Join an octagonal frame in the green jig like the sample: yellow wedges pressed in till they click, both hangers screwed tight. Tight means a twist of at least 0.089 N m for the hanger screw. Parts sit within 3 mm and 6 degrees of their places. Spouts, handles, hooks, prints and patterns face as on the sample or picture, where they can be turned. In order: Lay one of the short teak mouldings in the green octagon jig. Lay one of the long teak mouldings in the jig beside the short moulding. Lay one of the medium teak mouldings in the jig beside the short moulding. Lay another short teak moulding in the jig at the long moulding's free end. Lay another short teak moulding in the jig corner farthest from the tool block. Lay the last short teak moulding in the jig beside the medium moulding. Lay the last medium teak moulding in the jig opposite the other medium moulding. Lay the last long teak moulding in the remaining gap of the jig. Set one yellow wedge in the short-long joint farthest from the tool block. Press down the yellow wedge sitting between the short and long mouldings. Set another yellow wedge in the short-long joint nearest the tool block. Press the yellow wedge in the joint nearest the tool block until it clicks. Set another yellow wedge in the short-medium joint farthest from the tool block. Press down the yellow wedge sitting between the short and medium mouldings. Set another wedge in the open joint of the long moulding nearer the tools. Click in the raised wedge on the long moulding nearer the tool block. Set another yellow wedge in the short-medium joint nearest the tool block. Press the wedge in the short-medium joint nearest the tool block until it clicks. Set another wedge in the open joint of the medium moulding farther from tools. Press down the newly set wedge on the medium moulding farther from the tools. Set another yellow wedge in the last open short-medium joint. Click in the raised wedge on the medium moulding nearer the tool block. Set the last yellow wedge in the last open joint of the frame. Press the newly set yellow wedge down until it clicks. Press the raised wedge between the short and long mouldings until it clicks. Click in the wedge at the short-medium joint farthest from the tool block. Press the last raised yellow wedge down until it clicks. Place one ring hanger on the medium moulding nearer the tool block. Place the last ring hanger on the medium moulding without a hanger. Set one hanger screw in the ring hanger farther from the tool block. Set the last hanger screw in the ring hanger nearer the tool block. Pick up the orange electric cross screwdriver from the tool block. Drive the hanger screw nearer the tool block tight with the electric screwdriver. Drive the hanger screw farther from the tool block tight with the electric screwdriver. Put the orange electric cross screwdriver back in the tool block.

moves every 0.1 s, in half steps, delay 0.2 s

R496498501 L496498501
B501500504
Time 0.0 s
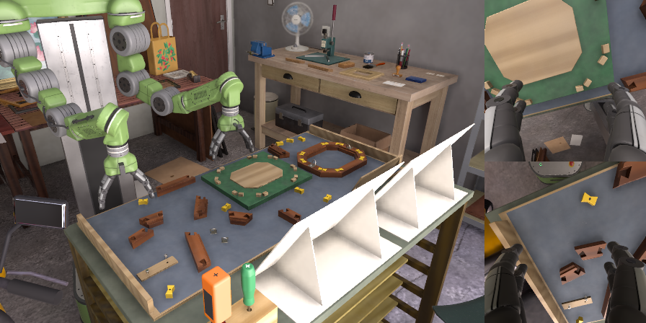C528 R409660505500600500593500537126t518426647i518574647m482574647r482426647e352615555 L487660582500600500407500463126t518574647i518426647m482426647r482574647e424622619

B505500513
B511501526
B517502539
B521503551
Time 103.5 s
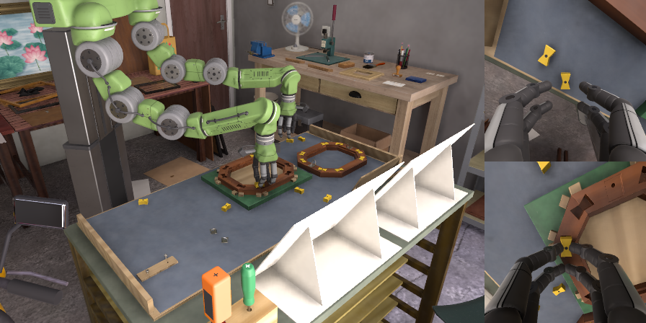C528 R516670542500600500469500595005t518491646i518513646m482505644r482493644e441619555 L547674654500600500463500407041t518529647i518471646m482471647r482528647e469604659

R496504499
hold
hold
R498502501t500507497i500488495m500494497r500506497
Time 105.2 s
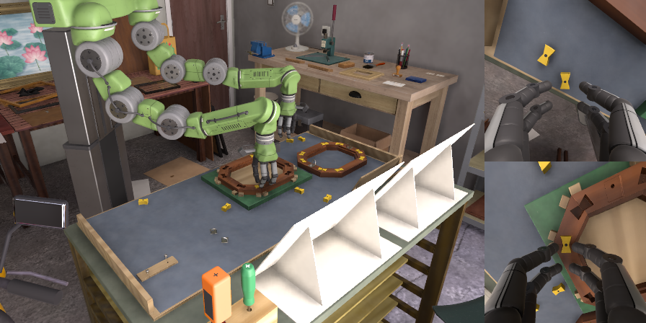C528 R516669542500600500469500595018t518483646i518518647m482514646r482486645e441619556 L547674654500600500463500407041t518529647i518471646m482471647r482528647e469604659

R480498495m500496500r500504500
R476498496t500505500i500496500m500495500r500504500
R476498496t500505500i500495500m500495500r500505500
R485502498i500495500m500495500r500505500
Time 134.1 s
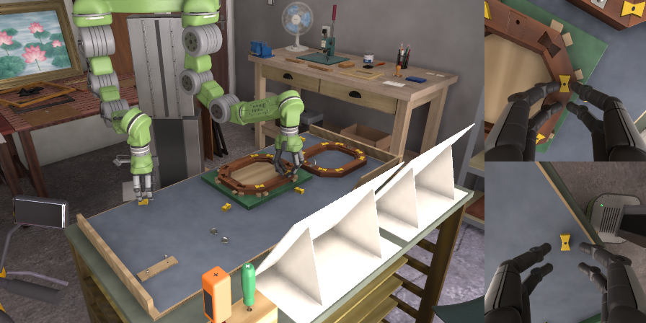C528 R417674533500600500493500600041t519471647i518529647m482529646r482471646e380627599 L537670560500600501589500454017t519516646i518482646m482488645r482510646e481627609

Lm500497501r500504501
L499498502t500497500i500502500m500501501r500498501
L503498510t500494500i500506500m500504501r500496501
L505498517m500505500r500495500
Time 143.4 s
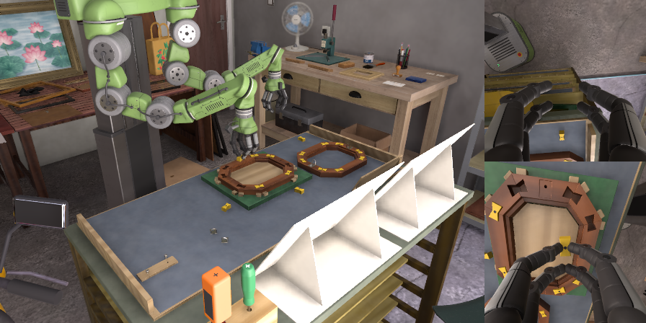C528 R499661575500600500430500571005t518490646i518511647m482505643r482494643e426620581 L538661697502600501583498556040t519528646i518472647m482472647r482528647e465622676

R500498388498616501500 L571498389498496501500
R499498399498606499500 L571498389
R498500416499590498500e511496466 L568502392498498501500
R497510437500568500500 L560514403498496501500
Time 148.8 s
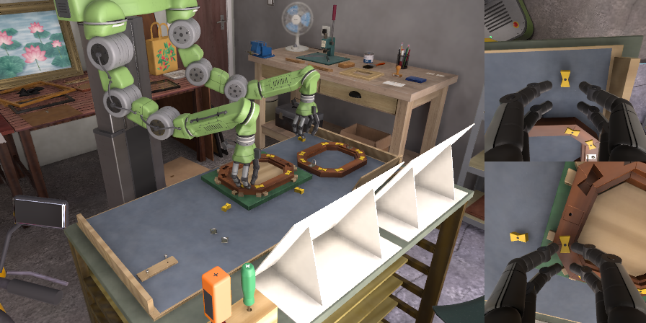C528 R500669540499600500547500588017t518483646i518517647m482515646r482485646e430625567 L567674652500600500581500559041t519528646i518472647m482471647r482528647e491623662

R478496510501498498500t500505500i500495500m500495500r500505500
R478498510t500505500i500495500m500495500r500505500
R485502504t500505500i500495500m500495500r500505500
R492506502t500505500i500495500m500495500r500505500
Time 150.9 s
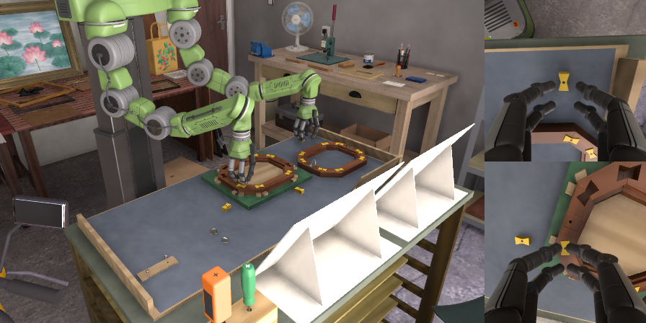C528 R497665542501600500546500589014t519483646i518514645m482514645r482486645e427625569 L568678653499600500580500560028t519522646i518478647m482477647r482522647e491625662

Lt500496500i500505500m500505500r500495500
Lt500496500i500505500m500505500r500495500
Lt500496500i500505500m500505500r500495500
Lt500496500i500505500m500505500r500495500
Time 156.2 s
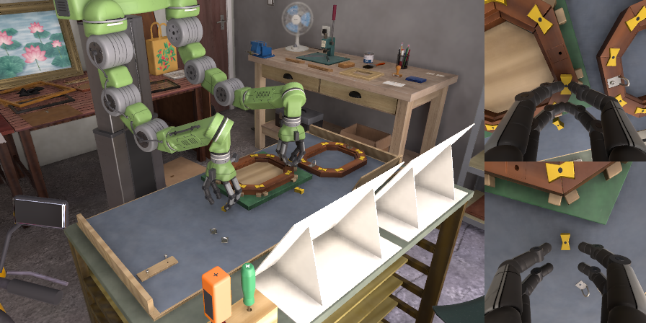C528 R481674519500600500583500444041t519472647i518528647m482529646r482471646e420633561 L542669575500600499595500531004t519511646i518491646m482495644r482505644e485617627

L499504502
L499504502
L499506502
hold
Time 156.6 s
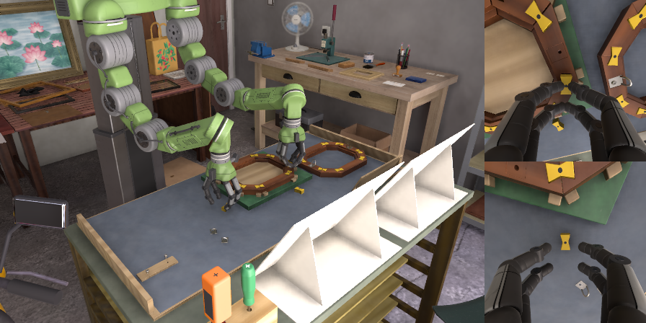C528 R481674519500600500583500444041t519472647i518528647m482529646r482471646e420633561 L542670575500600499595500531004t519511646i518491646m482495644r482505644e485617627

L499504502
Lt500480490i500529483m500524485r500475485
hold
hold
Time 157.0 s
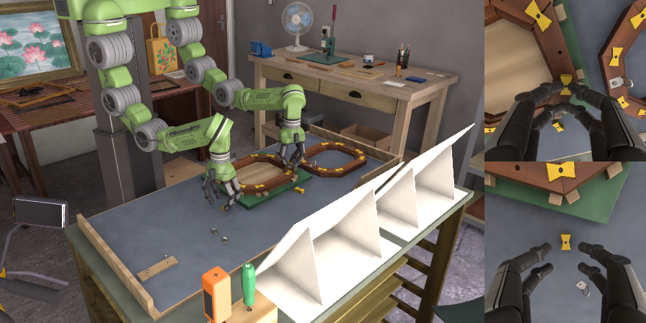C528 R481674519500600500583500444041t519472647i518528647m482529646r482471646e420633561 L542670575500600499595500531004t519511645i518491646m482495644r482505644e485617627

L499498502
L499490502
L499486502
L499484502
hold
Lt500481490m500523486r500476486
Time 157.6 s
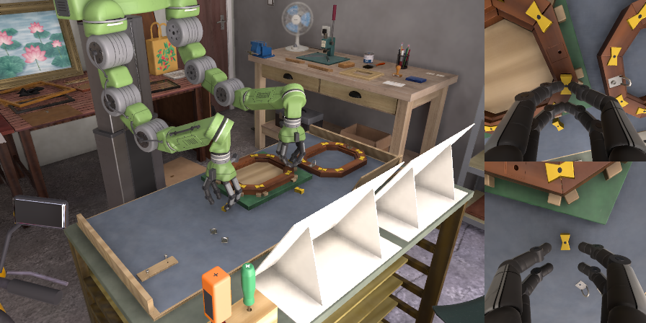C528 R481674519500600500583500444041t519472647i518528647m482529646r482471646e420633561 L542669575500600499595500531004t519511646i518491646m482495644r482505644e485617627

hold
hold
hold
hold
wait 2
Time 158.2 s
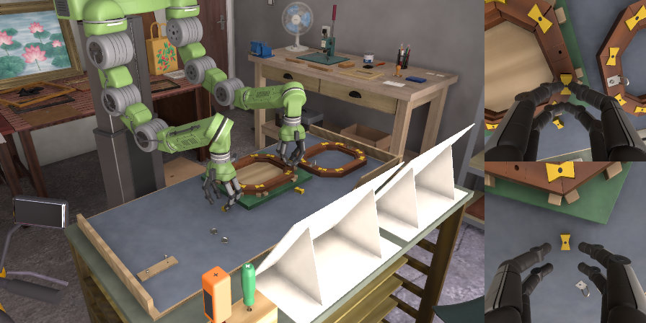C528 R481674519500600500583500444041t519472647i518528647m482529646r482471646e420633561 L542668575500600499595500531004t519511645i518491646m482495644r482505644e485617627

hold
L499504502
L499508502
L499506502500502500500
hold
L498500501
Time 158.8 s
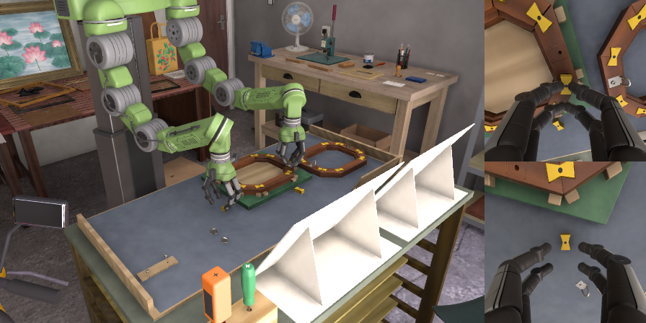C528 R481674519500600500583500444041t519472647i518528647m482529646r482471646e420633561 L542669575500600499595500531004t519511645i518491646m482495644r482505644e485617627

L498502501
L499504502
L499506502
L499506502
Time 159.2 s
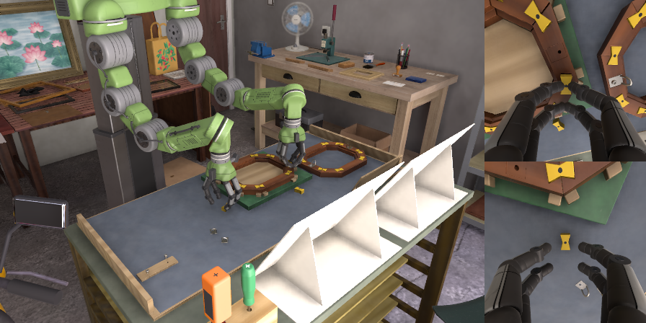C528 R481674519500600500583500444041t519472647i518528647m482529646r482471646e420633561 L542670575500600499595500530004t519511645i518491646m482495644r482505644e485617627

L497506503
hold
hold
hold
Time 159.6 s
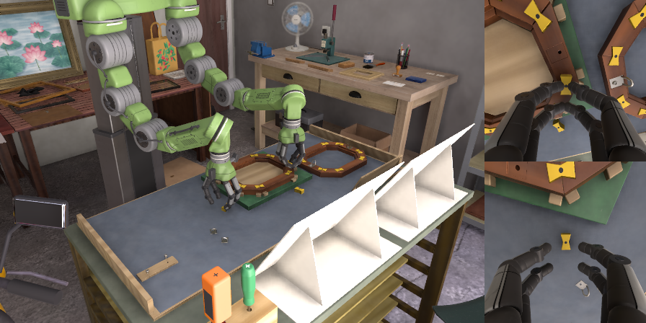C528 R481674519500600500583500444041t519472647i518528647m482529646r482471646e420633561 L542671575500600499595500530004t519511645i518491646m482495644r482505644e485617627

hold
R499498502 L499500502t500485493i500522488m500518490r500481490
L499502502t500495498i500508497m500507497r500493497
Lt500501500i500499500m500499500r500501500
Lt500501500m500499500r500501500
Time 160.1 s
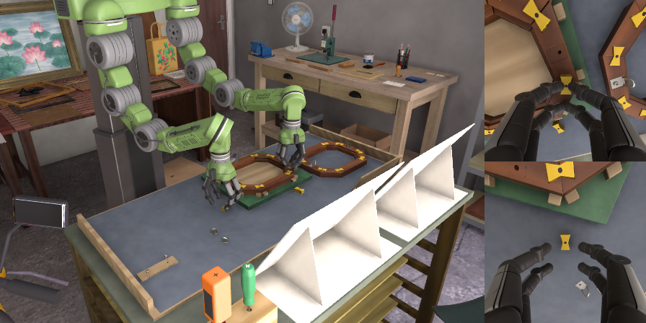C528 R481674519500600500583500444041t519472647i518528647m482529646r482471646e420633561 L542671575500600499595500530004t519511646i518491646m482495644r482505644e485617627

Lt500501500i500498500m500499500r500502500
L499500502t500502499i500498500m500498499r500502499
L499492502t500503500i500497501m500498500
L499484502m500498500
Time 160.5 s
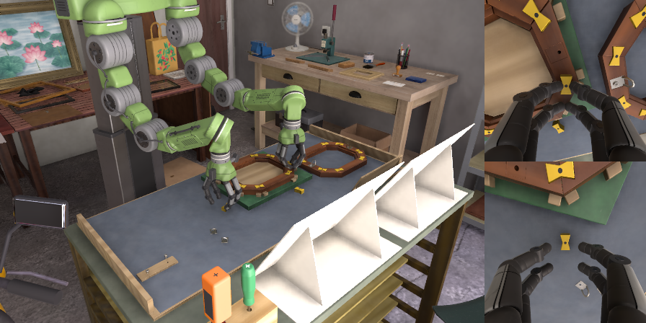C528 R481674519500600500583500444041t519472647i518528647m482529646r482471646e420633561 L542671575500600499595500530008t519513646i518489646m482492645r482507645e485617627

Li500496500m500496501r500504501
Li500497500m500495502r500506502
Lm500494502r500506502
Lr500505501
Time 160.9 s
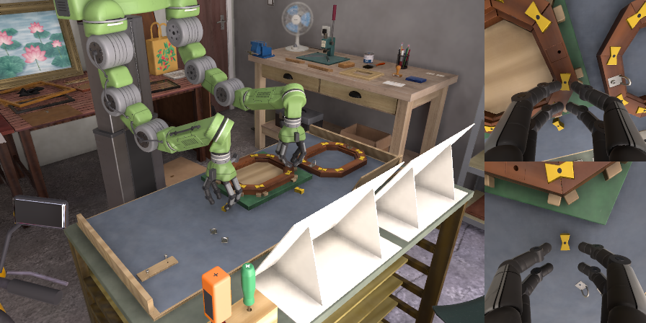C528 R481674519500600500583500444041t519472647i518528647m482529646r482471646e420633561 L542669575500600499595500530014t519516646i518486646m482490645r482510644e485617627

L499498502t500499501i500502500m500501501r500500501
L496496509t500497501i500504500m500504500r500497501
L493496519t500496501
L492498525502500499500t500495500i500505500m500505500r500496500
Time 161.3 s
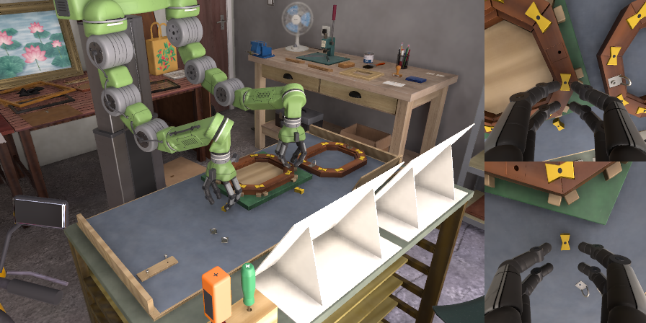C528 R481674519500600500583500444041t519472647i518528647m482529646r482471646e420633561 L542669575500600499595500530014t519515646i518485646m482486647r482514646e485617627

L492500525t500495500i500505500m500505500r500495500
L496500516t500494500r500495500
L498506507t500495500i500505500m500505500r500495500
L498512501t500495500i500505500m500504500r500495500
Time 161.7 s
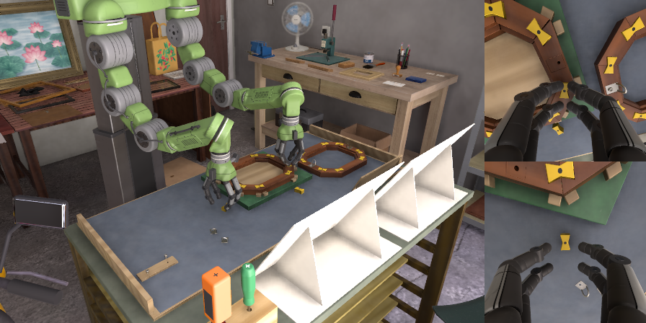C528 R481674519500600500583500444041t519472647i518528647m482529646r482471646e420633561 L541669579500600500595500530003t519510647i518490647m482491647r482509647e483619630

L498518501t500495498i500507497m500507497r500493497
L496524501t500484491i500522488m500523487r500477487
L497532503t500488494i500515492m500516492r500483492
L497534503t500478487i500529483m500530481r500470482
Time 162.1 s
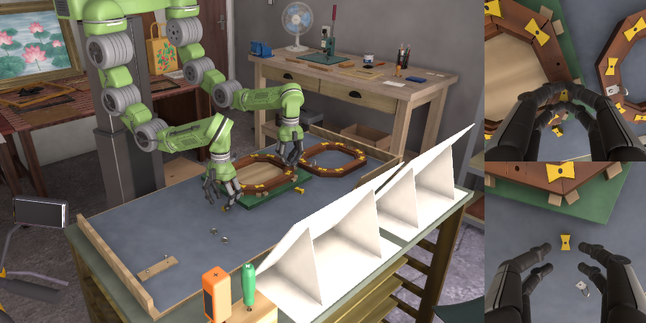C528 R481674519500600500583500444041t519472647i518528647m482529646r482471646e420633561 L541670579501600500595499530000t519506647i518494646m482494647r482506647e483619630

L497536503t499467477i500541468m500543465r500457465
Lt499466475i500543465m500545462r500455462
Li500542466
Lt499467476
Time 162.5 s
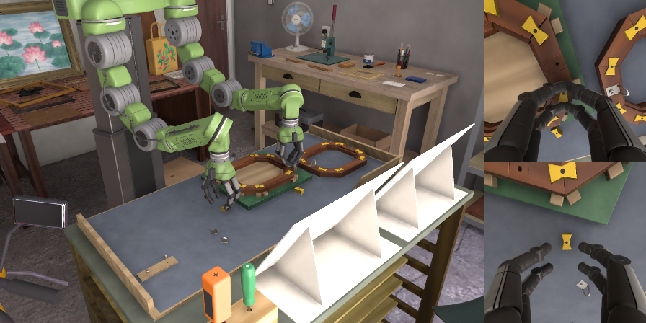C528 R480673519500600500583500444041t519472647i518528647m482529646r482471646e420633561 L541671579502600500595498530000t519505646i518496644m482495646r482504646e484619630

hold
hold
hold
hold
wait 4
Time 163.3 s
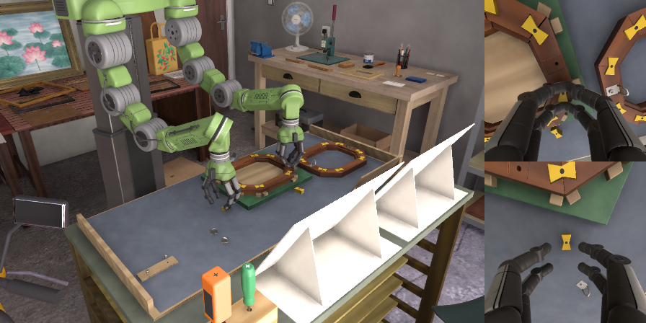C528 R481673519500600500583500444041t519472647i518528647m482529646r482471646e421633561 L542671579502600500595498530000t519504645i518496643m482496645r482504645e484619629

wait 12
R501510498t500505500i500495500m500495500r500505500 L495504504501500502500t499470480i500539471m500541467r500459467
R501520498 L497478503500500500500t499487491i500521488m500523485r500478485
R499520498t500505500i500495500 L500464500t499509499i500493500m500494498r500506498
R496514501t500505500i500495500m500495500r500505500 L498458501t500519501i500480503m500481501r500519501
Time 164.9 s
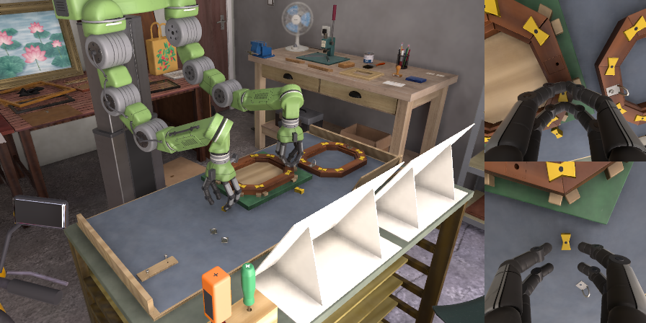C528 R481675518500600500583500444037t519474647i518527647m482527646r482473646e420633561 L541671579501600501595499530000t519505646i518496644m482495646r482504646e484619629

R493514504500502500500t500505500i500495500m500496500r500504500 L493474504
R495514504t500505500i500495500m500496500r500504500
R499510502t500505500i500495500m500496500r500505500 Lt500504500m500493501r500507501
Rt500505500i500495500m500496500
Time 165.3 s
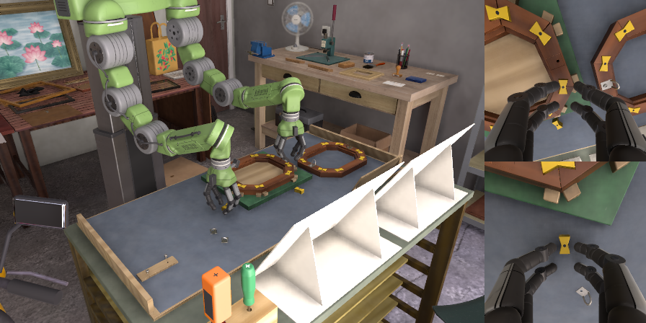C528 R481679518500600500583500444024t519480647i518521647m482521646r482479646e420635562 L541665579502600500595498530025t519522647i518480646m482480646r482520646e483618629

Rt500505500i500495500m500496500r500504500 L502500501
Rt500505500i500495500m500496500r500505500
Rt500505500i500495500m500496500
Ri500495500m500496500r500505500
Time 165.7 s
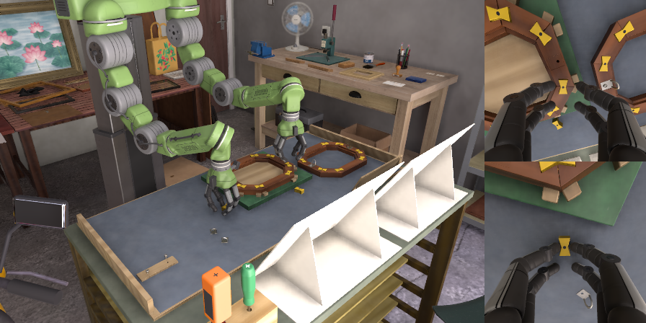C528 R481680518500600500583500444013t519486647i518515647m482517646r482483646e420635562 L542665579502600500595498530031t519524646i518477647m482476647r482524647e483617629

Rt500501500i500499500m500496500r500505500
Rm500496500
Rt500507497i500490496m500493497r500507497
Rt500518491i500474487m500479489r500521489
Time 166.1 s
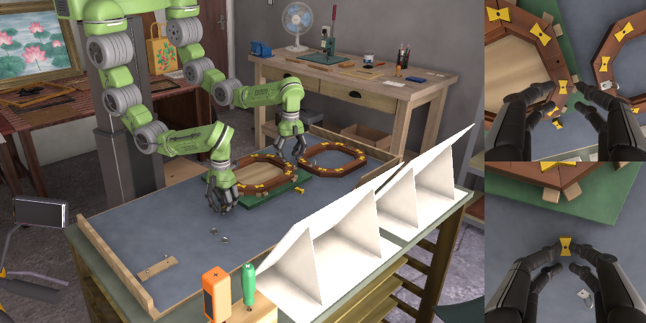C528 R481680518500600500583500444009t519488647i518513647m482513646r482488647e420635562 L541665579502600500595498530031t519524646i518477647m482476647r482524647e483617629

R498498501t500523487i500467481m500472483r500527483 L499498502
R499486502t500520490i500471485m500480489r500520489 L499488502
R497472505500498500500t500518491i500473486m500483491r500517491 L497478503501500502500
R498448515500490500500i500474487m500484492 L497474503
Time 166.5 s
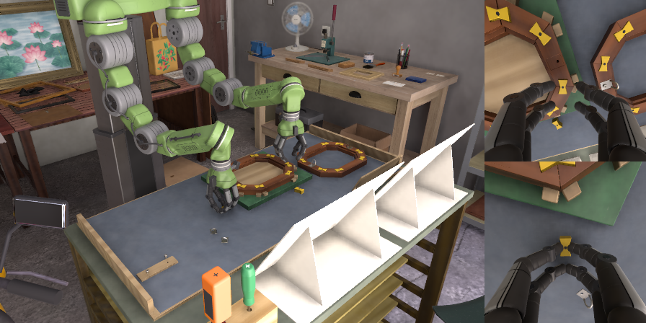C528 R481680518500600500583500444004t519491646i518511646m482506643r482495643e420635562 L542665579502600500595498530031t519524646i518477647m482476647r482524647e483617629

R498432530500480500500t500517492i500475487r500516492 L499476502499500502500
R500430554499466498500m500485492r500515492 L499488502
R500444577500450500500t500516493i500476488m500485493 L499500502
R501466601500434500500i500477489m500486493r500514493
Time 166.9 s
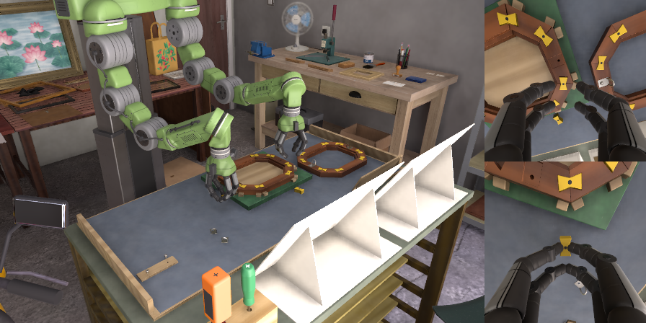C528 R481669522500600500588500452004t519491646i518511646m482506643r482495643e420632562 L542660579500600500595500530031t519524646i518477647m482476647r482524647e484615629

R501486616501424502500t499515493i500478489m500487494r500513493
R500498614501426502500t499514493i500479490m500488494r500511494
R500500598500434500500t500513494i500481491m500490495r500510495
R500504575500450500500t500512495i500482492m500491496r500509496 L498500501
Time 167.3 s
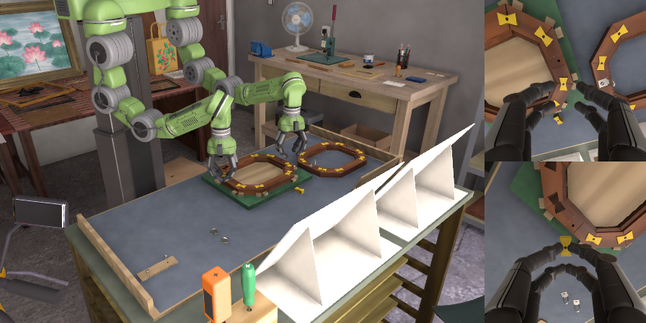C528 R481663543500600500600500496005t519491647i518511647m482506644r482495643e416628571 L542661579500600500595500530031t519524646i518477647m482476647r482524647e484615629

R500510552502466499500
R499516527502482501500m500492496r500508496
R499516511502492499500t500511495i500483493m500492497
R499510502i500484493m500493497r500507497
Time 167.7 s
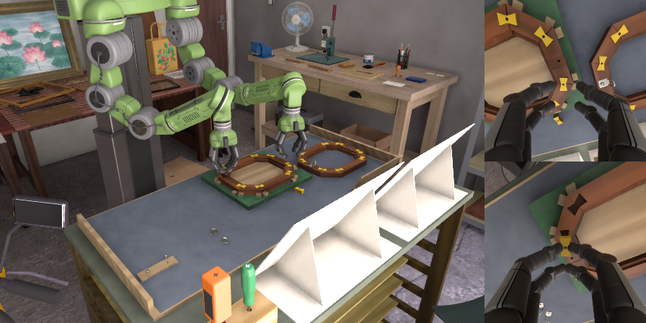C528 R482664556501600500596499528005t518490647i518511647m482506644r482495644e412628577 L541661579500600500595500530031t519524646i518477647m482476647r482524647e485615629

Rt500510495i500485493m500494497r500506497
R498500501m500494497
Rt500510496i500486494
Rt500511495i500484493m500493497r500507497
Rt500512495i500482492m500491496r500509496
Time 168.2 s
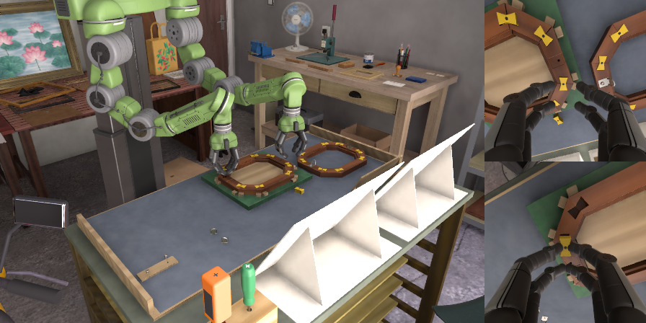C528 R482666557501600500595499530005t519490647i518511647m482506644r482494644e411630577 L542661579500600500595500530031t519524646i518477647m482476647r482524647e484615629

hold
Ri500483492
Rm500492496r500508496
hold
Rt500511495i500484493m500493497
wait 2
R498508501
R498518501e500504500
R496516501e498500501
R496508499e498494501 Le502498499
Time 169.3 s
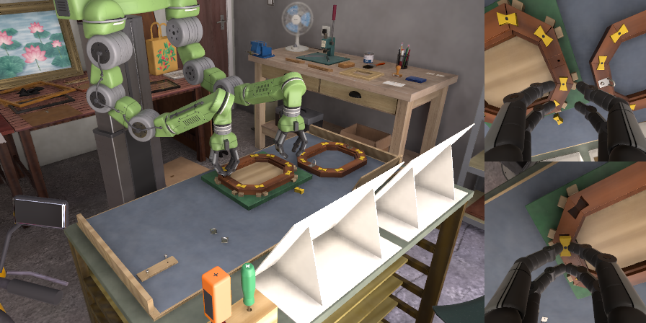C528 R482667557501600500595499530005t519490647i518511647m482506644r482495644e411630577 L542661579500600500595500530031t519524646i518477647m482476647r482524647e484615629

hold
R498502501498502501500
R498506501
R498506501500500500500
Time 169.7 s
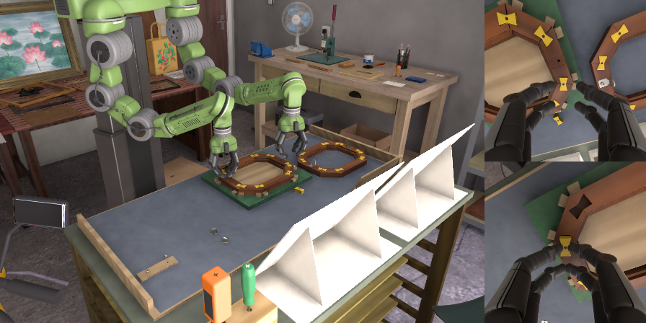C528 R481669557501600500596499530005t519490647i518511647m482506644r482495644e410630577 L541661579500600500595500530031t519524646i518477647m482476647r482524647e484615629

R498504501
R499504502
hold
hold
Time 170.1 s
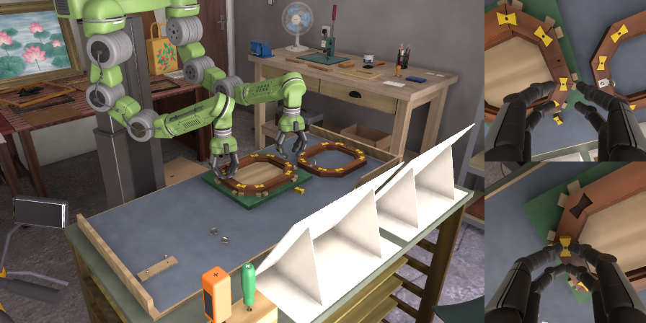C528 R482670556500600500596500529005t519490647i518511647m482506644r482495644e410630577 L542661579500600500595500530031t519524646i518477647m482476647r482524647e484615629

hold
R498500501
Rt500509496i499487495m500494497r500506497
Rt500503499i500496499m500498499r500502499
R498502501t500499500i500501500m500501500r500499500
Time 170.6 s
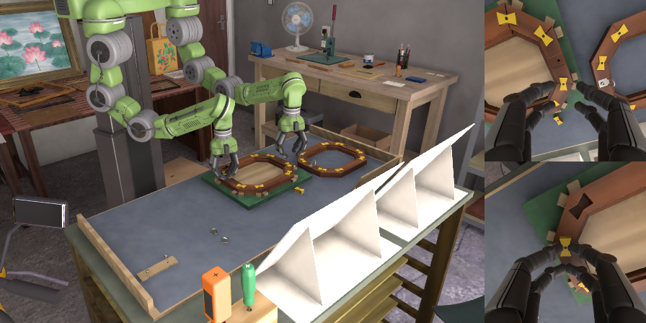C528 R482671557500600500596500529005t519490647i518511647m482506644r482495644e410631577 L542661579500600500595500530031t519524646i518477647m482476647r482524647e484615629

Rt500499500m500501500r500499500
Rt500498500i500502500m500502500r500498500
Rt500497500i500503500m500502500r500498500
R498500501t500495500i500505500m500504500r500497500
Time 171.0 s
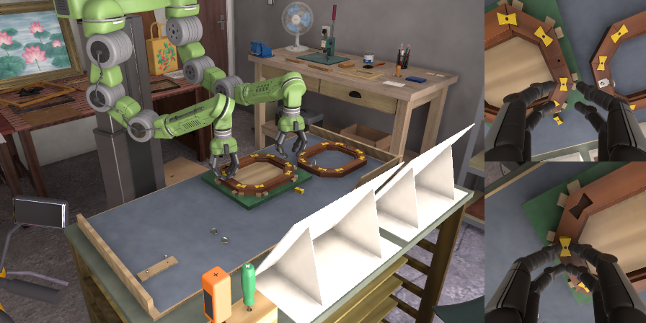C528 R482671557501600500596499529007t519489647i518513647m482508644r482493644e410631577 L541661579500600500595500530031t519524646i518477647m482476647r482524647e484615629

R496494501t500495500i500505500m500502500r500497500
R496488501t500495500i500505500
R499488502t500498500i500502500m500502501r500497501
Ri500499500m500504502r500496502
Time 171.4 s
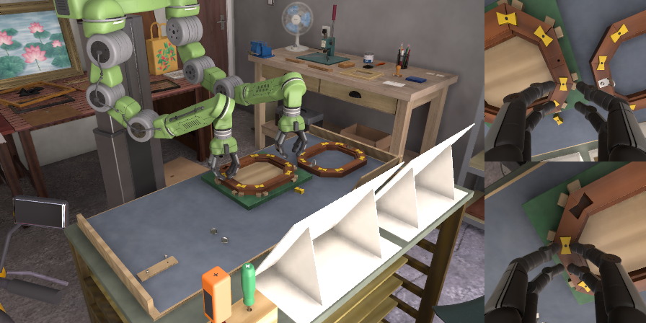C528 R481670556500600500596500529017t519484647i518517647m482511644r482490644e410631577 L542661579500600500595500530031t519524646i518477647m482476647r482524647e484615629

Rt500501500r500495502
Rm500504501
Rt500502500i500498500m500500501r500501501 Le505508496
R496500507t500505500i500495500m500497501r500503501
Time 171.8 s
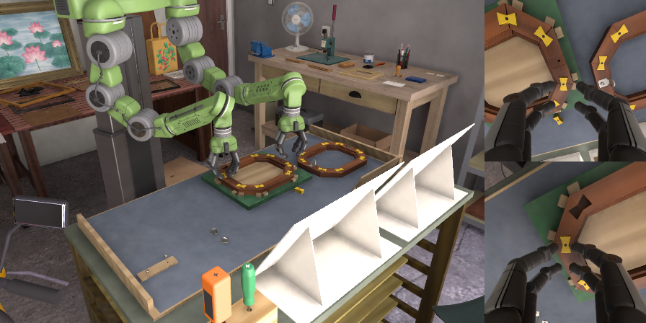C528 R481669557500600500596500529018t519483646i518517647m482514646r482486646e410630577 L541661579500600500595500530031t519524646i518477647m482476647r482524647e484615629

R494500516
R494496522t500505500i500495500m500495500r500505500
R491498521t500505500i500495500m500495500r500506500
R494502514t500505500i500495500m500495500
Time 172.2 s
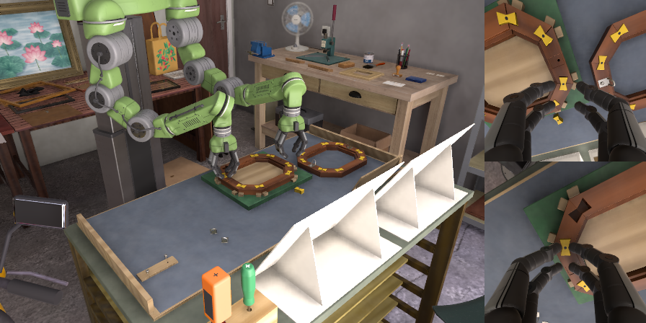C528 R481669558500600500596500529009t519488646i518513647m482512647r482488647e410631578 L542661579500600500595500530031t519524646i518477647m482476647r482524647e485616629

R497506505t500505500i500495500m500495500r500506500
R501512502t500504500i500495500m500495500
R500518500t500503498i500494497m500494497r500507497
R496526501501500502500t500517491i500476487m500475486r500526486e498506501 Le502502499
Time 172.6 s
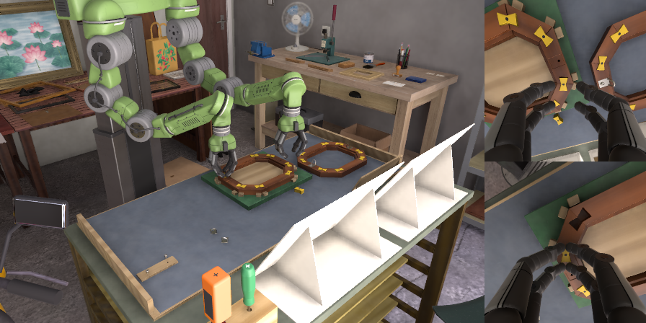C528 R480670561501600500596500529000t519493647i518508647m482507647r482493647e409631579 L541661579500600500595500530031t519524646i518477647m482476647r482524647e485616629

R496534501t500529481i500461471m500460470r500541469
R496538501t500533477i500456463m500455462r500546461
R496542501i500457464r500545462
Rr500544463
